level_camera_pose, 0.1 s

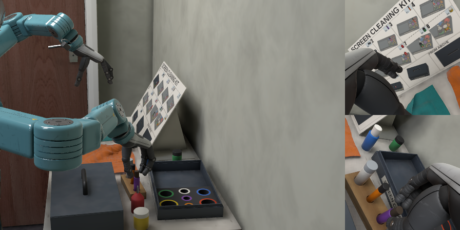R -83 585 1197, 0 100 0, 74 0 68, 26, tips 15 26 124, 21 67 125, 4 67 126. L -263 434 1587, 0 100 0, -92 0 -40, 96, tips 15 12 123, 21 -106 124, 4 -106 125. Base. Camera 665, 1 33 95, 100 -3 0
R479646549500600500574500568026t500500500i500500500m500500500 L434609647500600500408500460096t500500500i500500500m500500500 B500500500

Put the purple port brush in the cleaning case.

R479647549500600500574500568018t500503500i500495500m500495500
